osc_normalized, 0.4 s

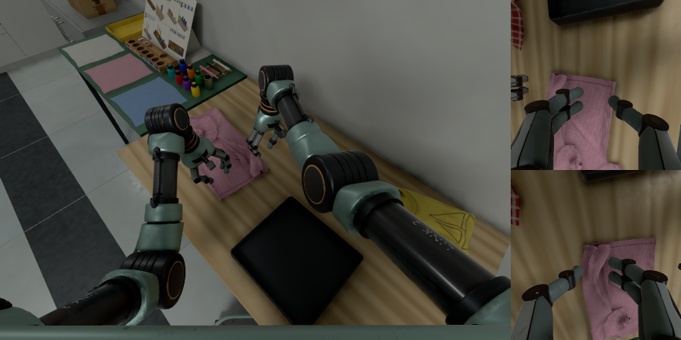R 634 -27 923, -8 10 -99, -56 82 13, 35, tips 0 -27 145, 12 25 147, -12 26 146. L 534 113 924, 6 -32 -94, -61 73 -29, 36, tips 0 27 146, 12 -26 147, -12 -26 147. Base. Head 0 54. Camera 128 0 1511, 58 0 -81, 0 -100 0

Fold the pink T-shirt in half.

[0.000, 0.003, -0.247, 0.000, 0.000, 0.000, 0.43, 0.000, 0.000, 0.000, 0.000, 0.000, 0.000, 0.000, 0.000, 0.000, -0.002, 0.002, -0.247, 0.000, 0.000, 0.000, 0.43, 0.000, 0.000, 0.000, 0.000, 0.000, 0.000, 0.000, 0.000, 0.000, 0.000, 0.000, 0.000, 0.000, 0.000]
